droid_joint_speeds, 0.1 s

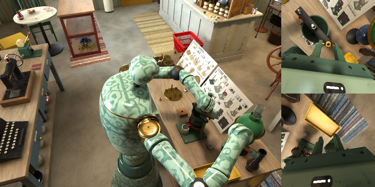R joints 107 78 -88 113 -126 124 31, 388 -387 276, -1 0 -100, -64 -77 0, 34. L joints 101 -18 -90 71 124 -133 -9, 444 -102 251, 33 25 -91, 59 -81 -1, 37. Torso joints 347. Base. Camera -99 -722 1174, 16 70 -69, 96 -26 -4

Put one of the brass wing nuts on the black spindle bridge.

[0.05, 0.01, 0.01, -0.03, -0.01, 0.06, -0.07, 0.69, 0.02, -0.03, 0.05, -0.05, 0.04, -0.08, 0.02, 0.75, -0.019, 0.000, 0.000, 0.00]
